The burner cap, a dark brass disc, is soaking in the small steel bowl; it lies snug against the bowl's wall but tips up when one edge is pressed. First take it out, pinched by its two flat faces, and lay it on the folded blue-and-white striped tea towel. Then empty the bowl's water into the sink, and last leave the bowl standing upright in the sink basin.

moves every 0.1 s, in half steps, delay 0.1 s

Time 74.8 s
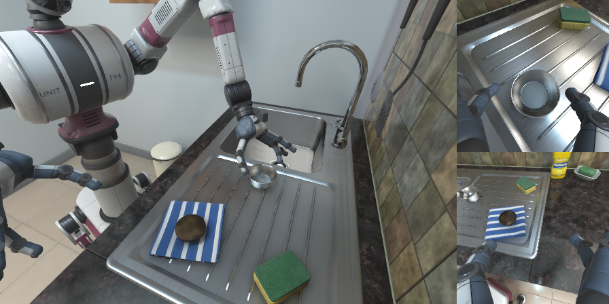C536 R432574309578562487484500401114t500433645i523603629m500565647r477603629e312532290 L526602375532567433410500457101t500560645i523397629m500441646r477398629e482492437

L501528493t500498501i500501502m500509501r500501501
L500522496t500499500i500500501m500501500r500499500
L502512499
L500504500
hold
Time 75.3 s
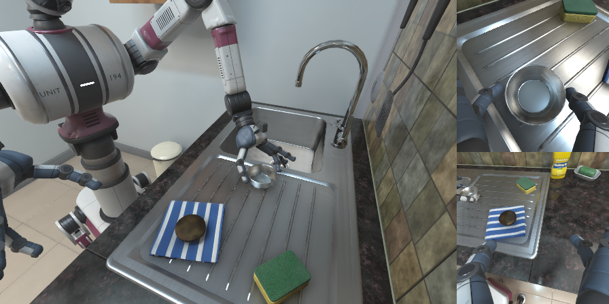C536 R432573309578562487484500401114t500433645i523603629m500565647r477603629e312532290 L526609373532567433409500457096t500559645i523397629m500445647r477397629e484496433

Lt500497500i500499499m500505500
Lt500496500
Lm500506500r500499499
Lt500497500m500505500
Lt500497500m500505500
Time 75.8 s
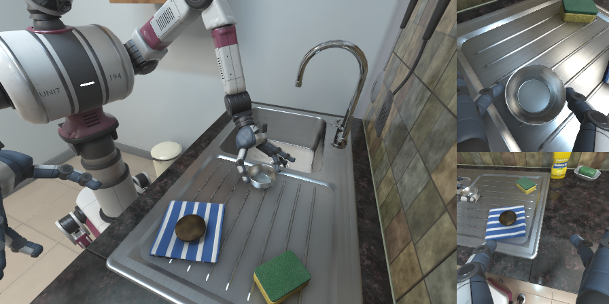C536 R432573309578562487484500401114t500433645i523603629m500565647r477603629e312532290 L526609374532567433410500457091t500556645i523399631m500448646r477398630e484496433

Lm500505500r500499499
Lt500496500m500505500
Lt500496500m500505500
Lt500497500m500506500
Lt500491500i500501501m500516499r500501501
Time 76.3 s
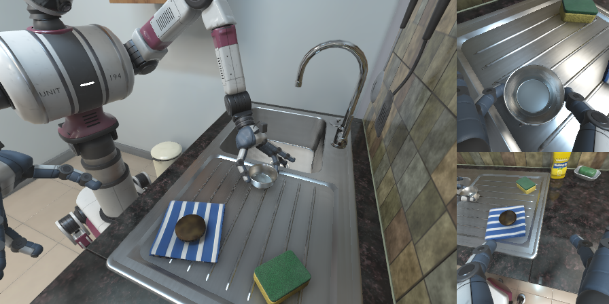C536 R432573309578562487484500401114t500433645i523603629m500565647r477603629e312532290 L526609374532567433410500457082t500553645i523399631m500453646r477399631e484496433

Lt500484500i500504503m500525497r500504504
Lt500482500i500507506m500527497r500507506
Lt500480499i500507506m500528495r500508506
Li500506505r500506505
Li500506504r500506504
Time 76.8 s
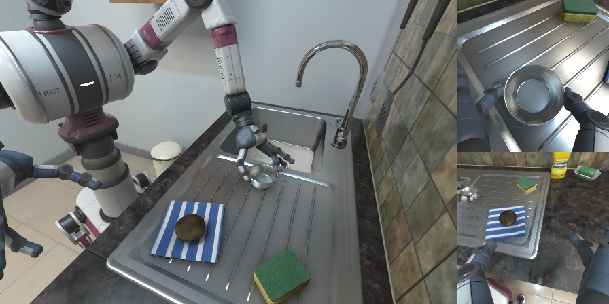C536 R432573309578562487484500401114t500433645i523603629m500565647r477603629e312532290 L526609374532567433410500457079t500552645i523404635m500455647r477404635e484496433

Lt500482499r500506504
hold
Li500504502r500505503
L500496500i500505503
L501492502e496494500
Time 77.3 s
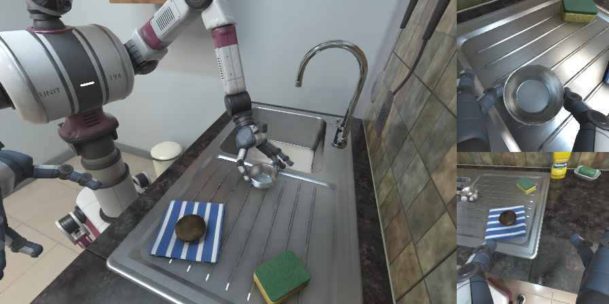C536 R432573309578562487484500401114t500433645i523603629m500565647r477603629e312532290 L526609373532567433410500457078t500551645i523411640m500455646r477413641e484496433

L501486502i500505503r500503501e494488505
L503480505e495488512
L506476512r500503501
L509474522r500504502
L515476537500502500500r500505502
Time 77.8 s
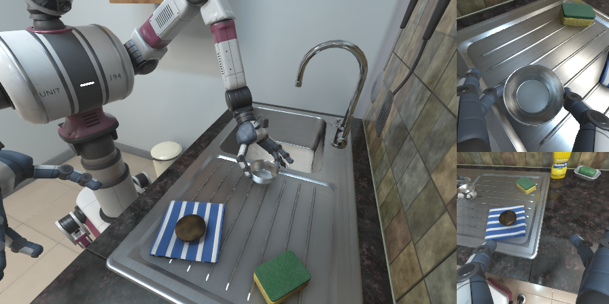C536 R432574309578562487484500401114t500433645i523603629m500565647r477603629e312532290 L527605375532567433410500457078t500551645i523418644m500455646r477417643e483494436

L519484549
L523490558
L524496564500502500500e515502569
L525498566e514506571
L527498565500502500500e513508572
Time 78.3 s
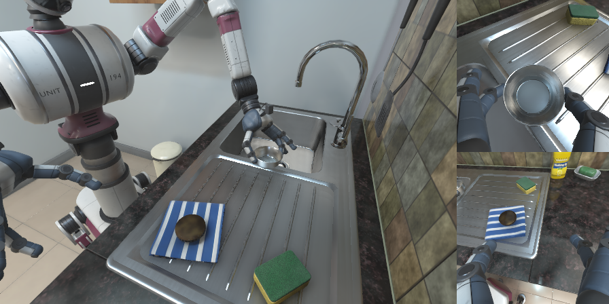C536 R432574309578562487484500401114t500433645i523603629m500565647r477603629e312532290 L531601386531567433409500458078t500550645i523418644m500455646r477422645e486492452

L527498565500502500500e509508570
L525498566500502500500e504508561
L525498566500502500500e501506549
L527498565500502500500
L526500563500502500500
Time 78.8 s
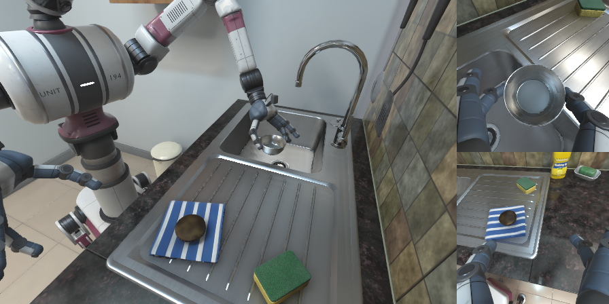C536 R432574309578562487484500401114t500433645i523603629m500565647r477603629e312532290 L539601406529567432408500461078t500551645i523418644m500455646r477422645e488494469

L523504562500502500500
L524512560500502500500
L522518556
L521524554500502500500e514524518
L520528552502502499500e515526519
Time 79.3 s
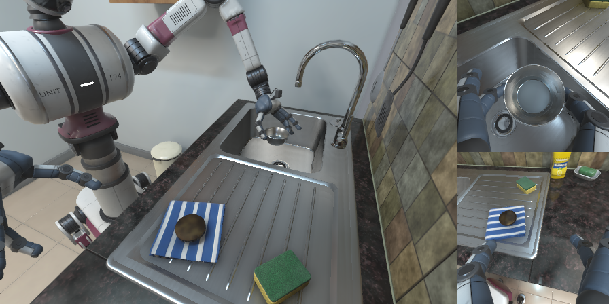C536 R432574309578562487484500401114t500433645i523603629m500565647r477603629e312532290 L545603422528567431407500462078t500551645i523418644m500455646r477422645e489496475

L519528549503504496500e515528519
L519524544503508492500e512526519
L514520536505516484500e508522520
L510516524510522477500e505518522
L506508515510528468500e503516523
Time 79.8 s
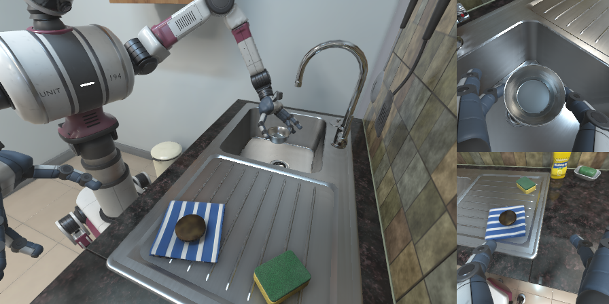C536 R432574309578562487484500401114t500433645i523603629m500565647r477603629e312532290 L550610434527566430405507470078t500551645i523418644m500455646r477422645e492503480

L502504508510532463500e499512528
L501500502511534460500e497512533
L500500500512534458500
L500500500511534456500
L498500501510536459500
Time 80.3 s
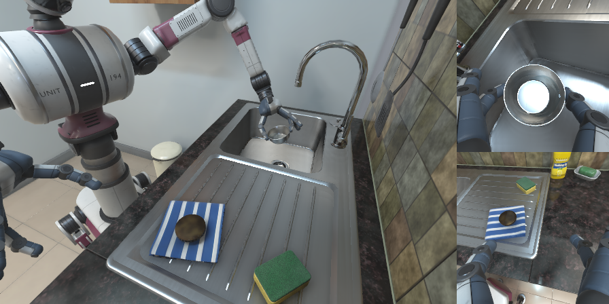C536 R432573309578562487484500401114t500433645i523603629m500565647r477603629e312532290 L551611436529564429409541500078t500551645i523418644m500455646r477422645e492506488

L500500500510536459500
L500500500509534457500
L500500500511534456500
L501500502512534453500e491520539
L500500500513534451500
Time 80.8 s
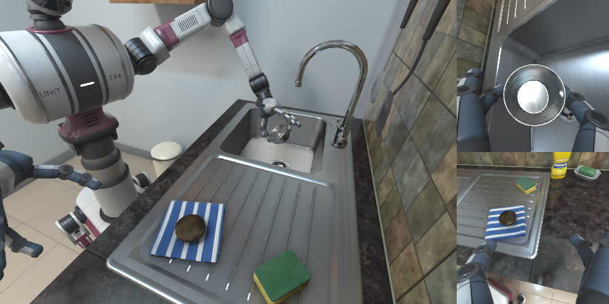C536 R432573309578562487484500401114t500433645i523603629m500565647r477603629e312532290 L551611437530560426437571531078t500551645i523418644m500455646r477422645e491511496

L498500501514534448500e485532553
L498500501513534446500
L498500501511532443500
L500502500513532442500e486536539
L500502500513532442500e497522515
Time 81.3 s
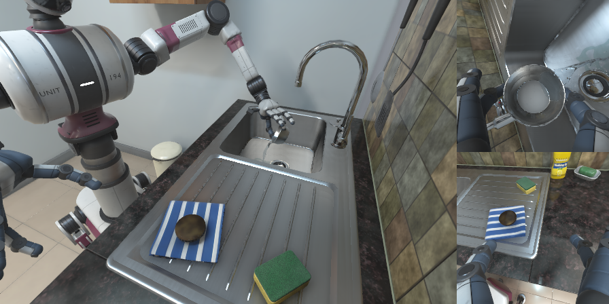C536 R432573309578562487484500401114t500433645i523603629m500565647r477603629e312532290 L551611437534553422490584553078t500551645i523418644m500455646r477422645e487520510

L500500500513534442500e503510501
L498500501514534441500e505508497
L499502503514532441500
L501502502513532442500e499526512
L501502502511530447500e504520503
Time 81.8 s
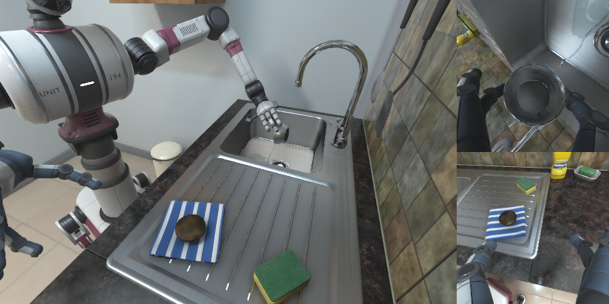C536 R432573309578561487484500401114t500433645i523603629m500565647r477603629e312532290 L551611437536544418544569557078t500551645i523418644m500455646r477422645e486525513

L500500500510526454500
L500498500507518465500
L500500500503512476500
L500500500502506486500
L500502500503504492500
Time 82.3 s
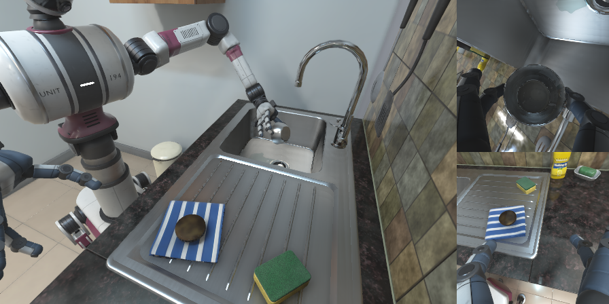C536 R432573309578562487484500401114t500433645i523603629m500565647r477603629e312532290 L551611437534537413579538547078t500551645i523418644m500455646r477422645e486530514

hold
L500500500499500498500
hold
hold
R500500500 L499500498494484528500
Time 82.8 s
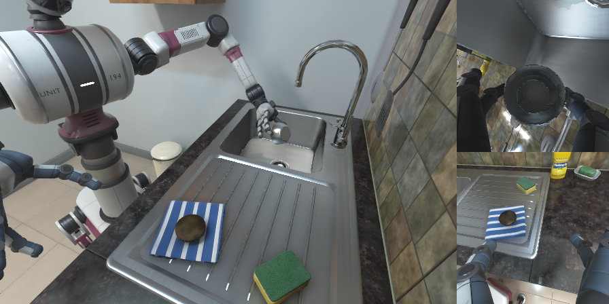C536 R432573309578562487484500401114t500433645i523603629m500565647r477603629e312532290 L551611437534535413583533545078t500551645i523418644m500455646r477422645e486531515

L498502496487470558500
L496502497484464569500e510462472
L498502496484464569500
L498502496484464569500e511460465
L498502496486464568500
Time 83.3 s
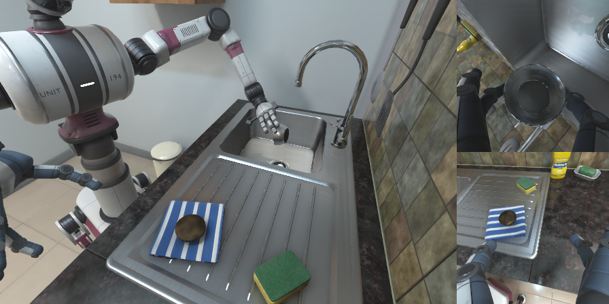C536 R432574309578562487484500401114t500433645i523603629m500565647r477603629e312532290 L550612436536543417546569556078t500551645i523418644m500455646r477422645e488523510

L498502496486464568500
L498502496484464569500e514466450
L498504496483462567500
L498504496485460566500
L496504493484458565500
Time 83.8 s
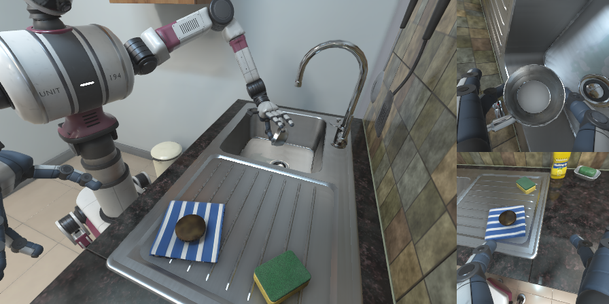C536 R432574309578562487484500401114t500433645i523603629m500565647r477603629e312532290 L550613435533553422476585548078t500551645i523418644m500455646r477422645e492514497

L495506491484456565500e508484462
L495508494485454562500
L495508494486452559500
L495510491486452559500
L494512489486452559500
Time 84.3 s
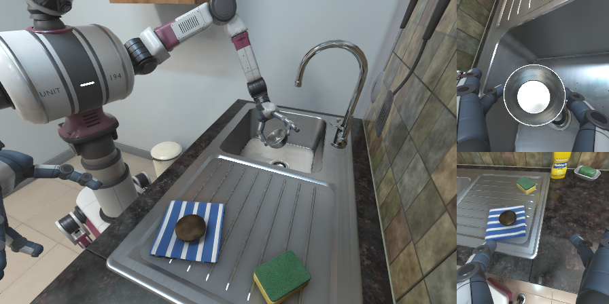C536 R432573309578562487484500401114t500433645i523603629m500565647r477603629e312532290 L549615434531561427419557514078t500551645i523418644m500455646r477422645e494509486

L494518489487456557500
L492528488488460551500e511510474
L490544485489468540500
L486560482492476529500
L486572482494482519500
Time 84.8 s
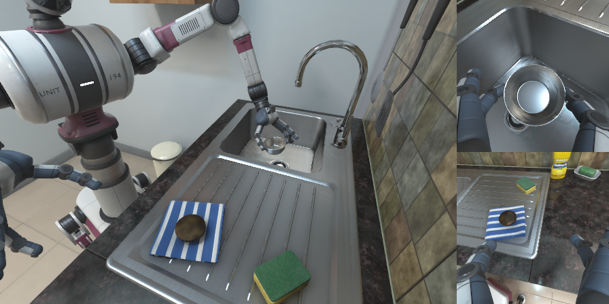C536 R432573309578562487484500401114t500433645i523603629m500565647r477603629e312532290 L547620431527566430404515477078t500551645i523418644m500455646r477422645e497511478

L486576482495488512500
L488570486497494506500
L493562490499496503500
L495556496e512552501
L496548497
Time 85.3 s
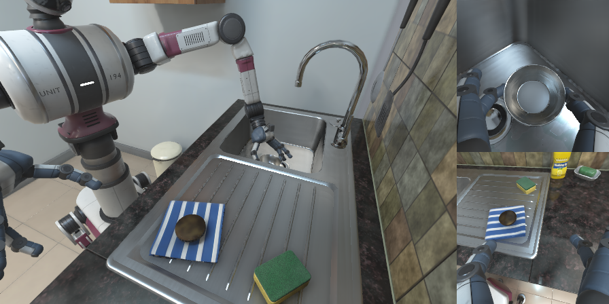C536 R432573309578562487484500401114t500433645i523603629m500565647r477603629e312532290 L544639426527567430406501465078t500551645i523418644m500455646r477422645e503527476

L499528498500500500500
L499510498
hold
hold
hold
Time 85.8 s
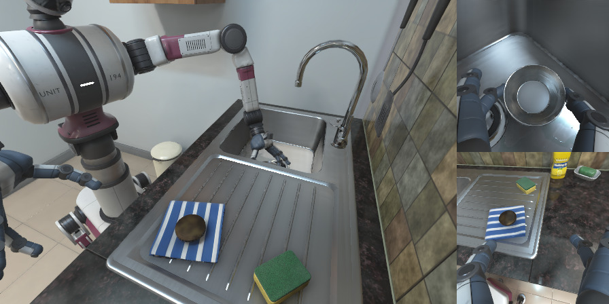C536 R432573309578562487484500401114t500433645i523603629m500565647r477603629e312532290 L543647426527567431407501464078t500551645i523418644m500455646r477422645e504533476

L500504500
L500508500
L500510500
L500512500
L500512500
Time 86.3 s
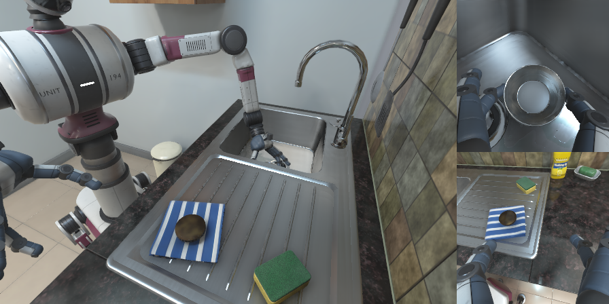C536 R432574309578562487484500401114t500433645i523603629m500565647r477603629e312532290 L543649426527567431407501464078t500551645i523418644m500455646r477422645e504534475

L500510500
L500510500
L500512500
L500500500
hold
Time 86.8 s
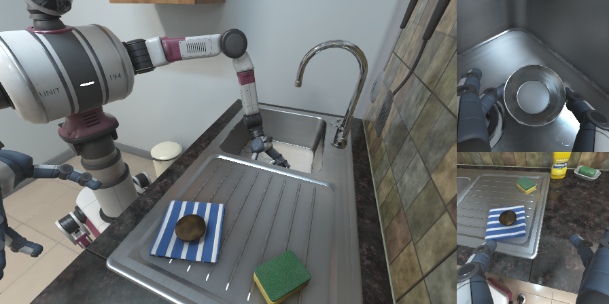C536 R432573309578561487484500401114t500433645i523603629m500565647r477603629e312532290 L543651426527567431407501464077t500551645i523418644m500456646r477422645e505537474

hold
hold
hold
hold
Lt500483499m500526496
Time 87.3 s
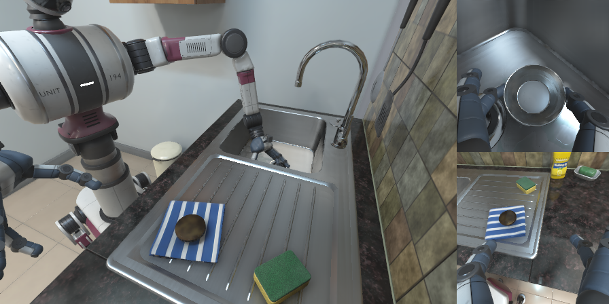C536 R432573309578562487484500401114t500433645i523603629m500565647r477603629e312532290 L543651426527567431407501464078t500551645i523418644m500456646r477422645e504536474

Lt500492500m500513499
Lt500501500m500500501
Lt500502500m500498500
Lt500503500m500497500
Lt500503501m500497500
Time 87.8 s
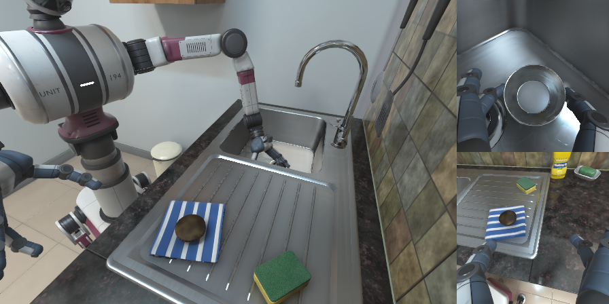C536 R432573309578562487484500401114t500433645i523603629m500565647r477603629e312532290 L543651426527567431407501464081t500553645i523418644m500454646r477422645e504536474

L500500500t500509501i500493496m500488500r500492496
Lt500511500i500488493m500487500r500486492
Lt500508500i500488492r500486492
Lt500503500i500490493r500487492
Li500492494m500497500r500490493
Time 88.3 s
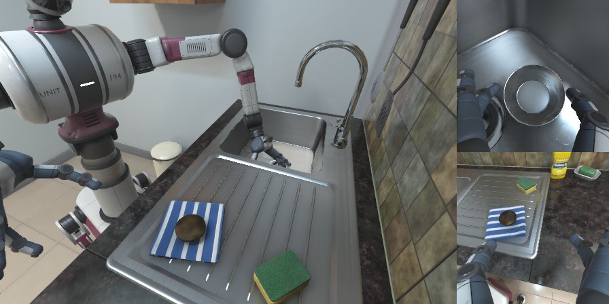C536 R432573309578562487484500401114t500433645i523603629m500565647r477603629e312532290 L543651426527567431407501464104t500563645i523409638m500441647r477412639e504536474

L499496503t500505500i500492493m500492500r500492494
L497492504i500494495r500493495
L497484506m500495500r500495496
L496478509i500496496
L495468512i500498498
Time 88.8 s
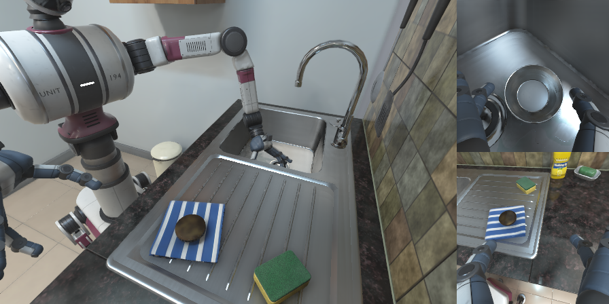C536 R432573309578562487484500401114t500433645i523603629m500565647r477603629e312532290 L543649427527567431407501464117t500568645i523400631m500433646r477398630e504535475

L495456516t500501500
L494444519i500497497
L491432522r500497498
L491422525
L490414528r500496496e468422517
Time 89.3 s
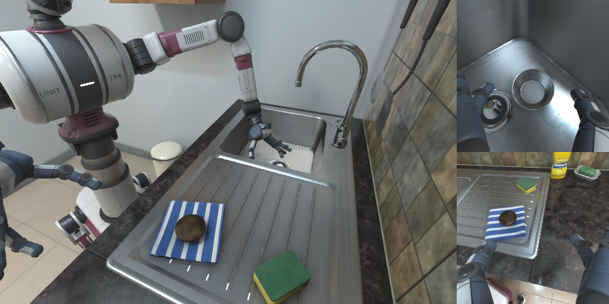C536 R432574309578562487484500401114t500433645i523603629m500565647r477603629e312532290 L541636431527567431407501464119t500569645i523400631m500432646r477401633e501522480

L489408531e463418510
L488404533e457414500
L489402535r500499499e452414491
L488400533e450418486
L488400533e447422476
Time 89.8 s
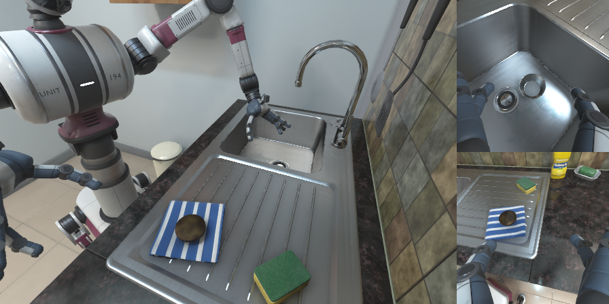C536 R432574309578562487484500401114t500433645i523603629m500565647r477603629e312532290 L538611440527567431407501464119t500569645i523400631m500432646r477398629e490500482

L488400533e452428446
L491426525499500503500e469452440
L497466508
L501496502
hold
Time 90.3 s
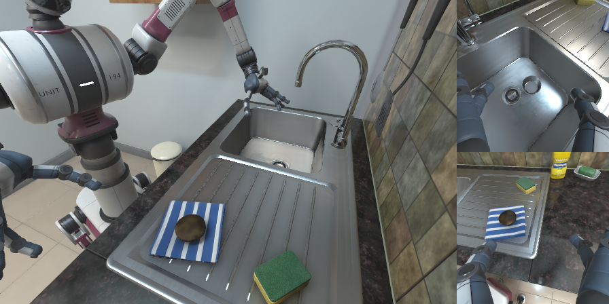C536 R432574309578561487484500401114t500433645i523603629m500565647r477603629e312532290 L535591447527567431407500463119t500569645i523400631m500432646r477397629e480485472

L500500500
hold
hold
L500500500
hold
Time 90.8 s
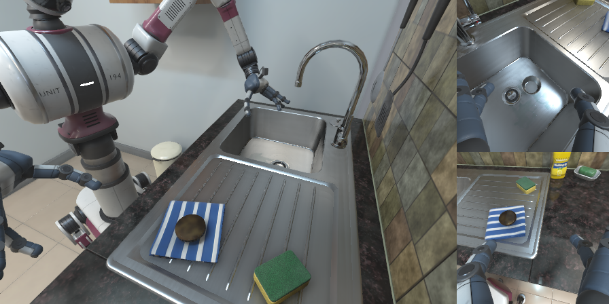C536 R432573309578562487484500401114t500433645i523603629m500565647r477603629e312532290 L535591447527567431407500464119t500569645i523400631m500432646r477398629e480485472

hold
hold
hold
hold
hold
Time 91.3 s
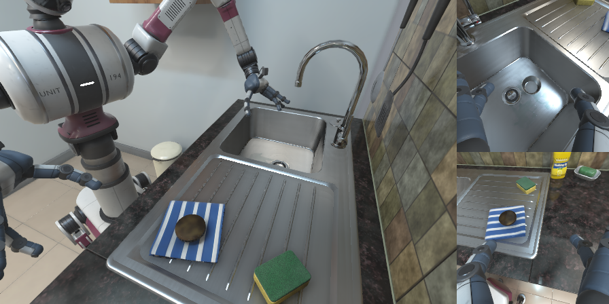C536 R432573309578562487484500401114t500433645i523603629m500565647r477603629e312532290 L535591447527567431407500464119t500569645i523400631m500432646r477398629e480485472

hold
hold
hold
hold
hold
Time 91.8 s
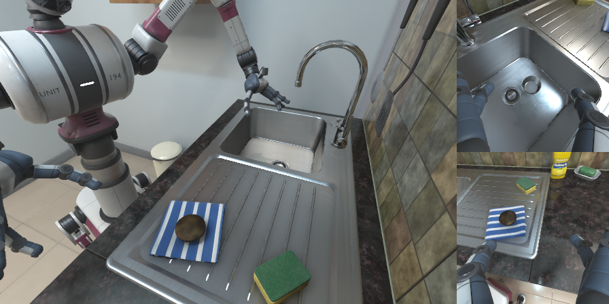C536 R432573309578562487484500401114t500433645i523603629m500565647r477603629e312532290 L535591447527567431407500464119t500569645i523400631m500432646r477398629e480485472

done
